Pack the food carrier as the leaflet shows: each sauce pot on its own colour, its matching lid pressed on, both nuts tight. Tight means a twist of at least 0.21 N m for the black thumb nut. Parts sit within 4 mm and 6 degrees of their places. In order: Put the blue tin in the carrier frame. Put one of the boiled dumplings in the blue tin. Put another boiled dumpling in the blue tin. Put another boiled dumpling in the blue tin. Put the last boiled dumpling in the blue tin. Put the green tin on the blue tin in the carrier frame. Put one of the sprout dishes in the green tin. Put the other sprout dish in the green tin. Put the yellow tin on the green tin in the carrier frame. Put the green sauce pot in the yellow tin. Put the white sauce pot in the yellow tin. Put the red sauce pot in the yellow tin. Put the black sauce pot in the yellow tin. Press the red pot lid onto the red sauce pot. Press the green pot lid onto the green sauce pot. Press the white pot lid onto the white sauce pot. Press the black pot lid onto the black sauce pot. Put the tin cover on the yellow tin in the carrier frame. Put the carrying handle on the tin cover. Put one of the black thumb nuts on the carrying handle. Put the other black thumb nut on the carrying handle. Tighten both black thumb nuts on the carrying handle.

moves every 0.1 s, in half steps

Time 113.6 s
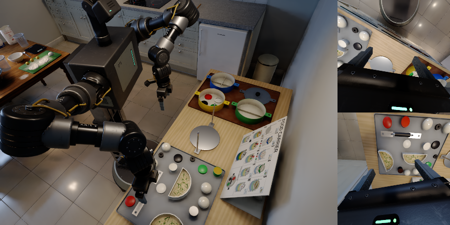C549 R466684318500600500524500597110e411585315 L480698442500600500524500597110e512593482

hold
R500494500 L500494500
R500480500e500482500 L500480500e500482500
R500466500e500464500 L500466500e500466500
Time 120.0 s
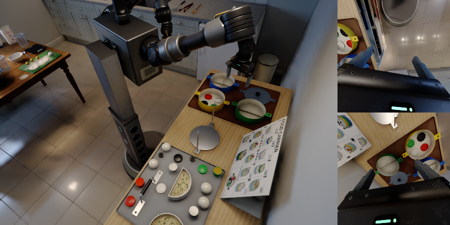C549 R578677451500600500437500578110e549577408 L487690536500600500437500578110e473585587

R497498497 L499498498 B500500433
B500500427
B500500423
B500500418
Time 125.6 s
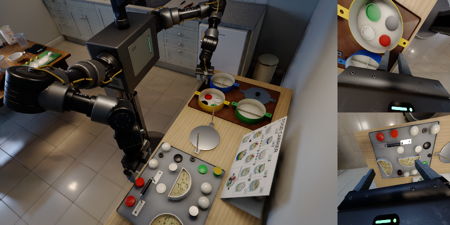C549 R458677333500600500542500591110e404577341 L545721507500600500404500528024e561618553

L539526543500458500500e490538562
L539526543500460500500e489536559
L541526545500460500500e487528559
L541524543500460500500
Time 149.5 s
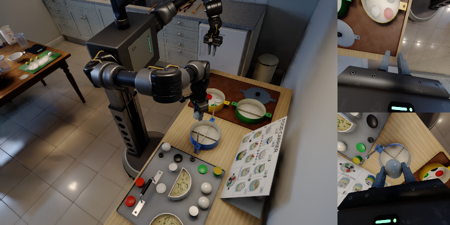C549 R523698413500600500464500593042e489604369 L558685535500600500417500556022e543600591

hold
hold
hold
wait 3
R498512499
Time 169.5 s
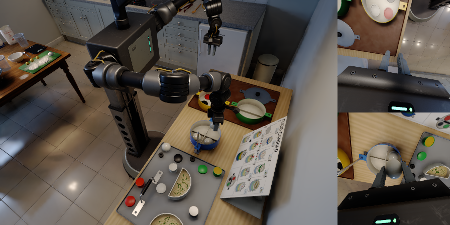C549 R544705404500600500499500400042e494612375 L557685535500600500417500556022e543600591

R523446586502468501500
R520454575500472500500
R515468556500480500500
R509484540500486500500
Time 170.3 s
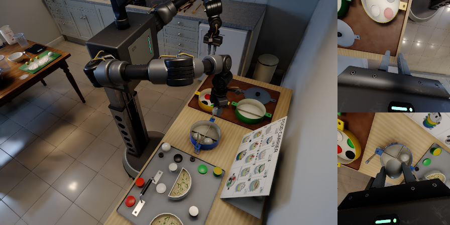C549 R549698420500600500519500402042e500606389 L558685535500600500417500556022e543600591

hold
hold
R498510499
R498528499
R501556498
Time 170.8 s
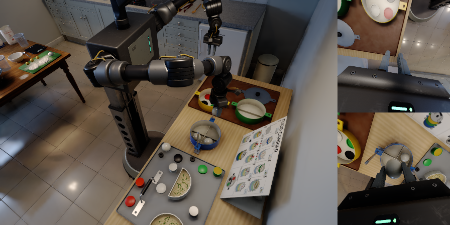C549 R548700420500600500519500402042e500608389 L557685535500600500417500556022e543600592

R500578500
R500598500
R500606500
R500608500
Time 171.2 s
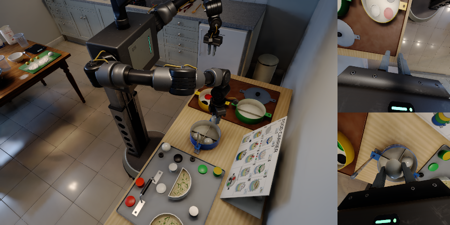C549 R549719420500600500519500402042e502621391 L558685535500600500417500556022e543600592

R500606500e506570521
R499604498
R498598499
R500578500
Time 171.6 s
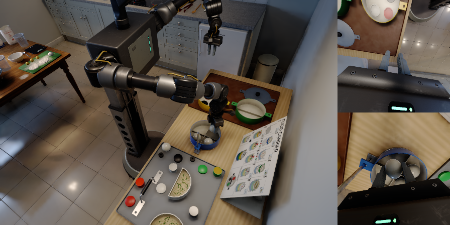C549 R549740419500600500519500402042e503635395 L558685535500600500417500556022e543600592

R500556500
R500534500
R498522499
R500510500
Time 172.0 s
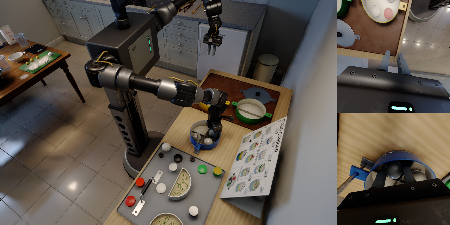C549 R549748419500600500519500402042e503642398 L558685535500600500417500556022e543600592

R500504500
hold
hold
R500500500500500500514
hold
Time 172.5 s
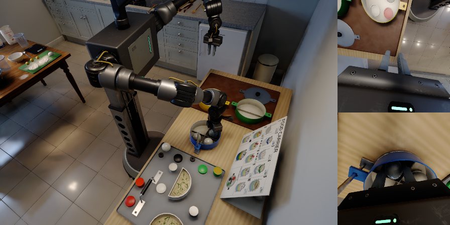C549 R549749420500600500519500402044e503643398 L557685535500600500417500556022e543600591

hold
hold
R501494498
R501482498
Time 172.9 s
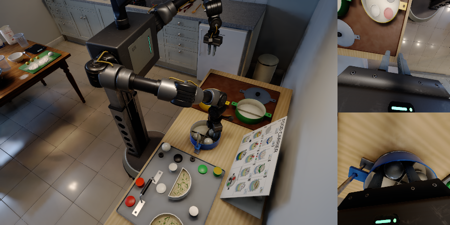C549 R549749420500600500519500402056e503643398 L558685535500600500417500556022e543600591

R498462499
R496436499
R483418495502494501500
R460412488502486501500
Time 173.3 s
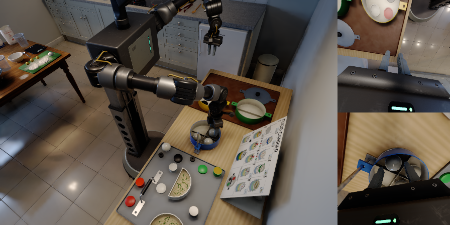C549 R548737419500600500520500402056e503634393 L558685535500600500417500556022e543600591

R432422482500478500500
R411436476500474500500
R398450472499470502500
R393460468501468502500
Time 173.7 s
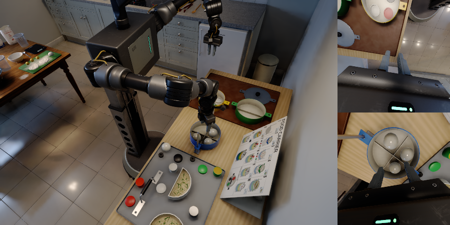C549 R532724415501600500536500407056e497620378 L557685535500600500417500556022e543600592

R392478470501466502500e457462433
R392506470499466502500
R390530470499466502500
R392542470501466502500e459542442
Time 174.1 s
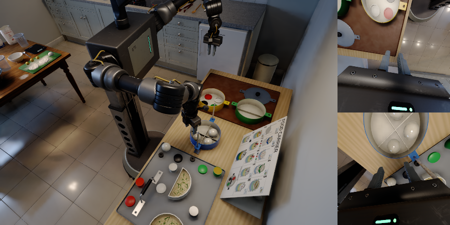C549 R511724409501600500557499418056e489617366 L557685535500600500417500556022e543600592

R394544471501468502500e454554438
R396544471500468500500e454556443
R400542472500468500500e446566444
R402542473500470500500
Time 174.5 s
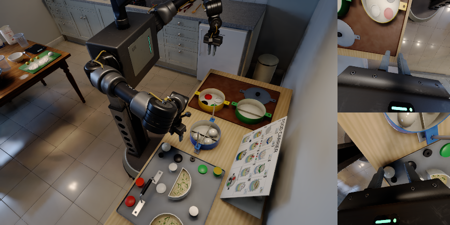C549 R490732403501600500574500432056e479628354 L558684535500600500417500556022e543600591

R417540478499474502500
R441534482500482500500
R464530489500488500500e468540480
R483522495e475536486
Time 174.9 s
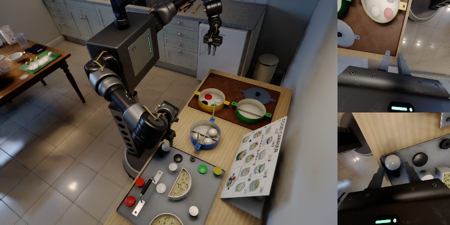C549 R477739400500600500582500443056e471637347 L557685535500600500417500556022e543600592

R496514499e485528494
Re492516498
hold
hold
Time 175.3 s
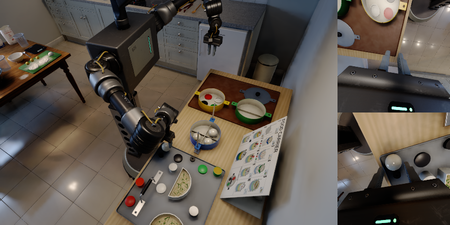C549 R477741399500600500583500444056e468641346 L557685535500600500417500556022e543600592

hold
hold
R500510500500500500506
R498524499
R498540501
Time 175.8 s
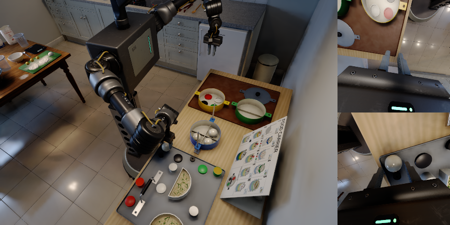C549 R477744399500600500583500444062e468643347 L557685535500600500417500556022e543600592

R499546502
R499538502
R500524500
R500510500500500500500
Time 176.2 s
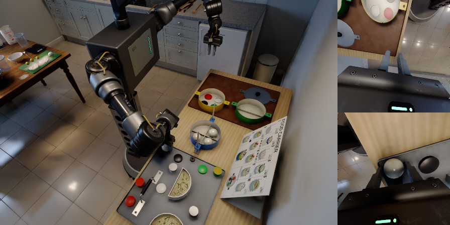C549 R477751400500600500583500444062e467649347 L558685535500600500417500556022e543600592

hold
hold
R500500500500500500479
hold
hold
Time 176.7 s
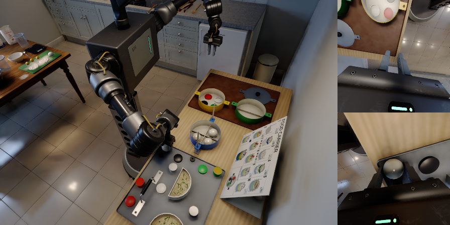C549 R477751400500600500583500444051e467649348 L557685535500600500417500556022e543600592

hold
hold
hold
hold
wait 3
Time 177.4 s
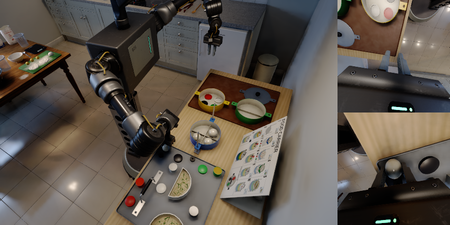C549 R477751400500600500583500444042e467649348 L557685535500600500417500556022e543600592

R500486500
R502472501
R511446505500496500500
R521428514500490500500e534438512
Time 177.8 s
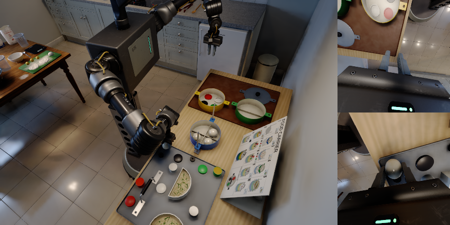C549 R478744400500600500584500445042e468646347 L557685535500600500417500556022e543600592

R546418526500480500500
R566420536500472500500
R583424543500468500500
R589426545499466502500
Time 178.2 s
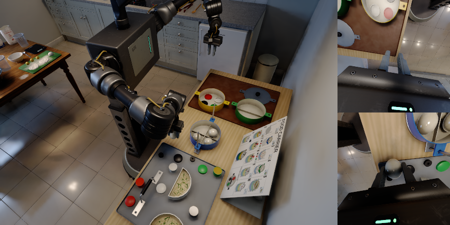C549 R491728407500600500592500462042e479631354 L558685535500600500417500556022e543600591

R586430546499466502500
R586430546500464500500
R586430546501464498500
R586430546500464500500
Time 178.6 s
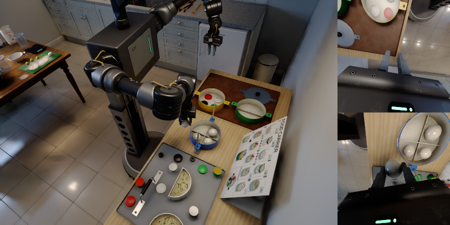C549 R508714416500600500599500486042e488619364 L557685535500600500417500556022e543600591

R586430546500466500500e537438567
R586430546500466500500
R581434543501468498500
R572442538501470498500
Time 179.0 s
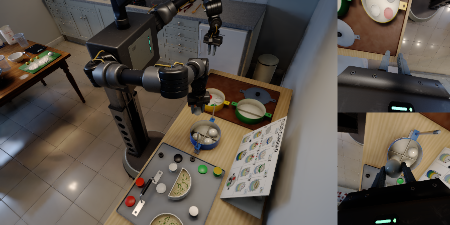C549 R525701425500600500600500509042e495608377 L558685535500600500417500556022e543600591

R556460529501478498500
R538478520500484500500
R521496513
R509508505500496500500
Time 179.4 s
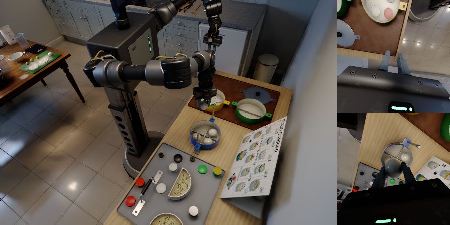C549 R532697429500600500598500518042e497604385 L558685535500600500417500556022e543600591

hold
hold
hold
R498512499
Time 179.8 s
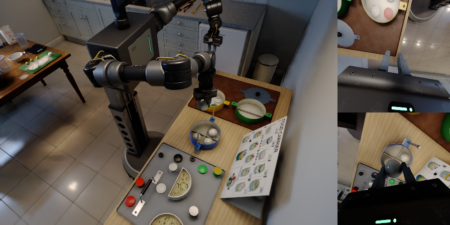C549 R532698429500600500598500519042e498605385 L557685535500600500417500556022e543600591

R500528500
R500556500
R501578498
R499598498
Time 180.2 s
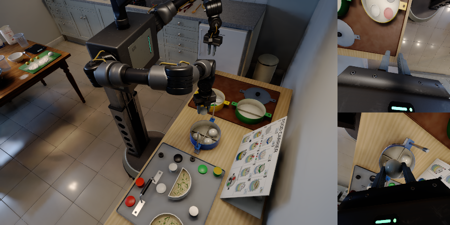C549 R532711429499600500598501519042e499612385 L558685535500600500417500556022e543600592

R500604500
R498608499
R498608499
R498604499
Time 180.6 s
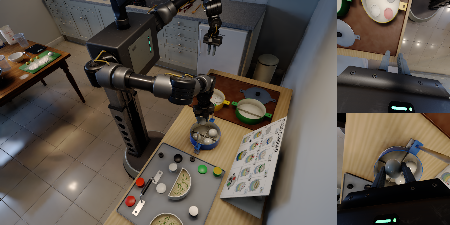C549 R532732429499600500598501519042e501628388 L558685535500600500417500556022e543600592

R498598499
R500578500
R500558500
R500536500
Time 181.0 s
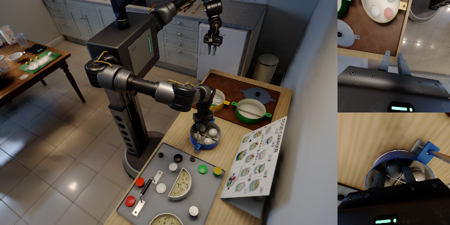C549 R532747429499600500598501519042e501640391 L558685535500600500417500556022e543600592

R499522502
hold
R498502499
hold
hold
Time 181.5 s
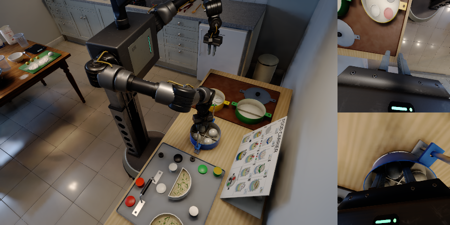C549 R532749429500600500598500519042e501642391 L558685535500600500417500556022e543600591

R500502500500500500514 L500500500500500500503
hold
hold
R500500500
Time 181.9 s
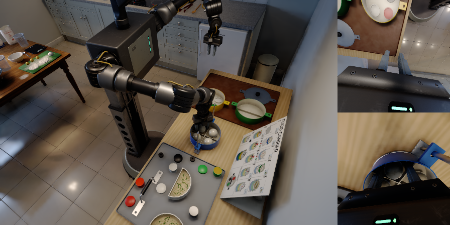C549 R532749429500600500598500519056e501642391 L558685535500600500417500556025e543600592

R500492500 L502502494500498500500
R500482500 L506508485500496500500
R499462498 L513518469500492500500
R497438497 L522530448500488500500
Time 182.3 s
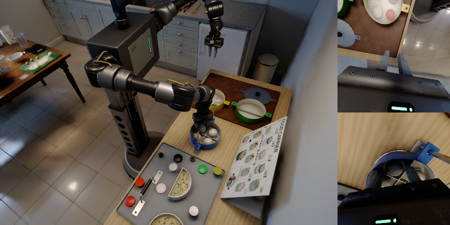C549 R532746429500600500598500519056e501640391 L559686532500600500415500553025e545600589

R491416487500502500500 L531542430500482500500
R477408470500506500500 L539552416500478500500
R463412449500510500500 L542556406500476500500e548520400
R449426433500512500500 L541556402501476498500e543524396
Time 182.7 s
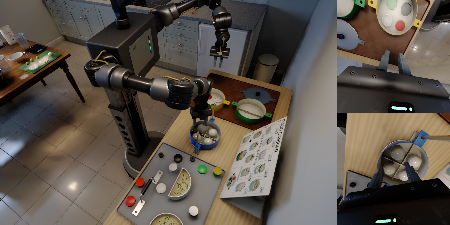C549 R527727423501600500599499514056e499627381 L567697515499600500408499539025e554603571

R439434424499514502500 L541556402501476498500e537532394
R436440421499514502500 L543558404499476498500e530538398
R437440423499514502500 L545558405499476498500
R437440423501514502500e431450421 L544558407499476498500
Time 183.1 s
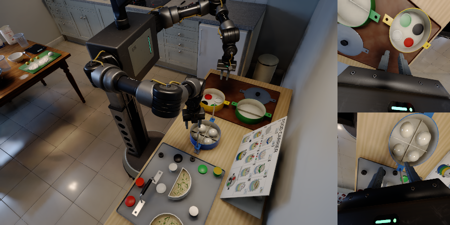C549 R515714407501600500600499505056e488617364 L576709495500600500403500523025e561610550

R437440423501516502500e426450426 L543558404498476499500
R436440419500516500500e417450428 L543558404498474499500
R436442421500516500500e412454432 L543556404501474498500
R436442421499514502500e405456434 L542556406501476498500
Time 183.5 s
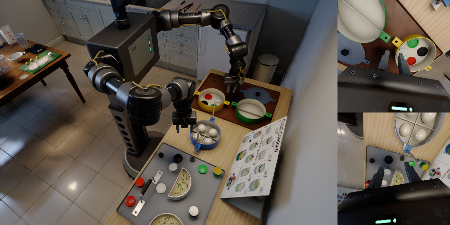C549 R504704394501600500600499496056e472607350 L583719479499600500400499508025e562621528

R435440423499514502500e400458441 L542556406499476498500
R436440421499514502500 L543556411499476498500
R436444421499516502500 L537550423499480498500
R434450418499516502500 L527544443501486498500
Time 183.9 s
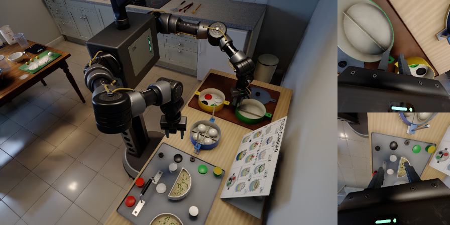C549 R490691376501600500599499484056e451600339 L592732460499600500400499492025e556633504

R433458418499516502500 L518534466501492498500
R434468420500514500500e388494469 L509524484
R442478429500514500500e402492479 L506514495499498498500
R454488445499510502500e428492489 L502506501
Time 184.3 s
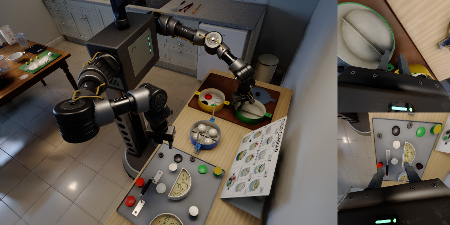C549 R479685362501600500597499476056e429598332 L593736457500600500401500489025e550641495

R470494462499508502500e454498495
R482498476
R491500487
hold
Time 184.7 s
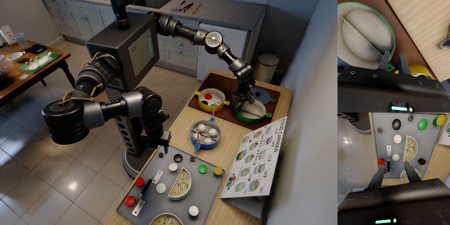C549 R474685356500600500596500473056e421599331 L593736457500600500401500489025e550641495

R499500498
R500500500500502500500
hold
hold
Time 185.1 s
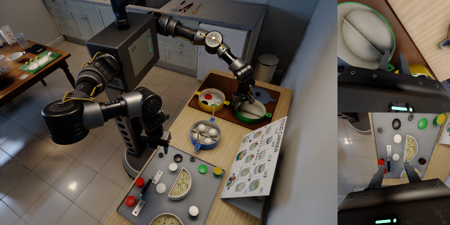C549 R474685356500600500596500472056e421599331 L593736457500600500401500489025e550641495

hold
hold
L500508500
L500518500
L500534500
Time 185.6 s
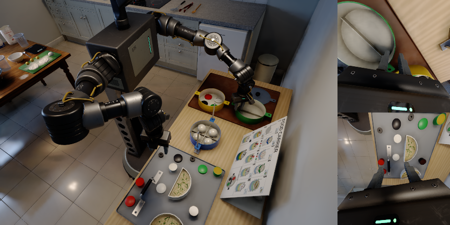C549 R474685356500600500596500472056e421599331 L593738457500600500401500489025e550642494

L500546500
L500548500
L500538500
L502526501
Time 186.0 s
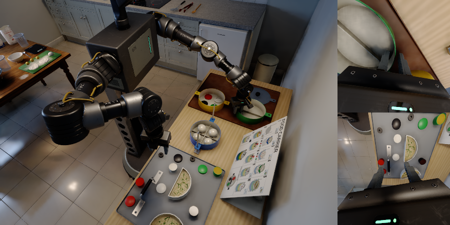C549 R474685356500600500596500472056e421599331 L593747457500600500401500489025e545651490

L500516500
hold
hold
hold
L502500501500500500475
